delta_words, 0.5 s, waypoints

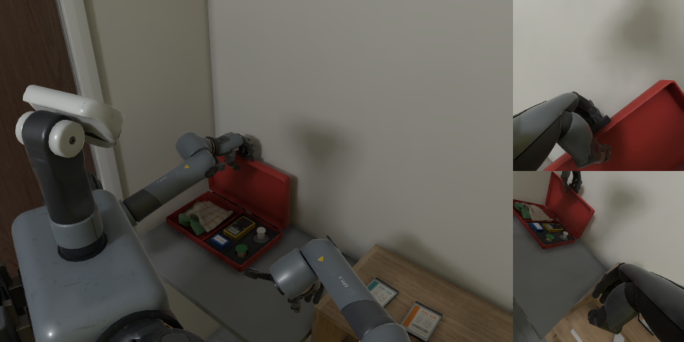R 97 861 729, 0 100 0, 45 0 89, 20, tips 17 28 123, 25 65 124, 6 65 124, -14 65 121. L -46 819 1248, 31 88 36, -58 48 -66, 40, tips 17 -19 123, 26 -75 125, 6 -75 124, -15 -76 121. Base. Camera 1855, 0 57 82, 100 0 0

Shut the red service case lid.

R left 2 up 1 away 1 tipaway 0 open 1t500500500i500500500m500501500r500499500 L left 37 up 2 near 40 tipnear 5 tipleft 4 close 1t500500500i500501500m500501500r500501500 B500500500
